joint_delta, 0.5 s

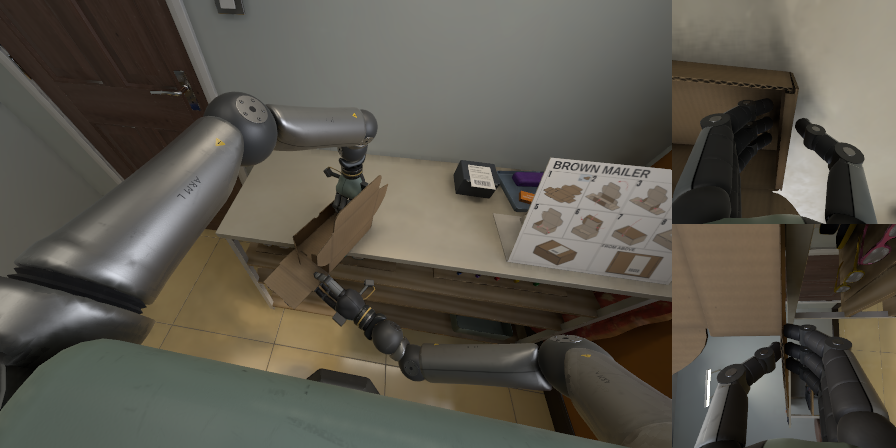R joints 37 28 -113 94 48 6 -141, 415 112 803, 52 86 3, 6 0 -100, 0, tips 0 -8 144, 23 7 145, 0 7 145, -23 6 145. L joints 95 -1 -128 50 -61 30 -61, 656 55 841, -3 -4 -100, 88 -47 -1, 25, tips 0 23 145, 23 -21 146, 0 -20 147, -23 -21 147. Torso joints 721. Base. Head 10 52. Camera 129 12 1441, 60 11 -79, 17 -99 0

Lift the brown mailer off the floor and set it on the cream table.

R502496493494506501505500t500516492i500486492m500489494r500489494 L489499507491496490492494t500496500i500503500m500503500r500503500 T503 E499500
